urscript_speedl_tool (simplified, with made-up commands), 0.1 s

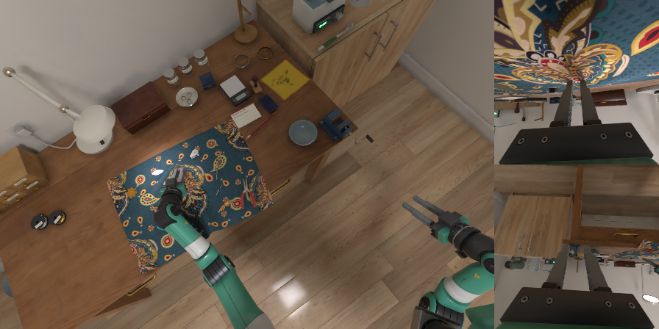R 421 841 136, -37 64 67, -87 0 -49, 29. L -349 932 285, -13 62 77, -99 0 -16, 13. Base. Camera 1697, -9 95 31, 100 10 0

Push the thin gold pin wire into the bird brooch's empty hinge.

right: speedl(in_tool([0.000, 0.000, 0.000, 0.00, 0.00, 0.00]), a=5)
right: rq_move(163)
left: speedl(in_tool([0.000, 0.000, 0.000, 0.00, 0.00, 0.00]), a=5)
left: rq_move(214)
set_base([0.000, 0.000, 0.00])
